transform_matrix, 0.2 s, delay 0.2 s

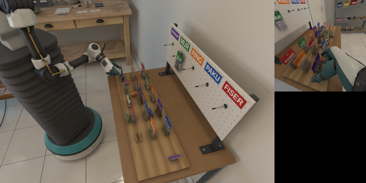R 323 -431 89, 54 -45 -71, -64 -77 0, 60, tips 15 -4 125, 15 98 125, 6 43 74, -10 40 66, -21 39 59. Base. Camera -253 -1008 716, 56 42 -71, 60 -80 -1
matrix: 0.543 -0.641 0.542 0.323 -0.453 -0.767 -0.454 -0.431 0.707 0.001 -0.708 0.089; gripper: 0.060; thumb: 0.015 -0.004 0.125; index: 0.015 0.098 0.125; middle: 0.006 0.043 0.074; ring: -0.010 0.040 0.066; little: -0.021 0.039 0.059
base: 0.000 0.000 0.000

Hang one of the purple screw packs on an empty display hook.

matrix: 0.544 -0.640 0.543 0.328 -0.453 -0.768 -0.452 -0.434 0.706 -0.001 -0.708 0.073; thumb: 0.015 -0.005 0.125; index: 0.015 0.098 0.126; middle: 0.006 0.044 0.074
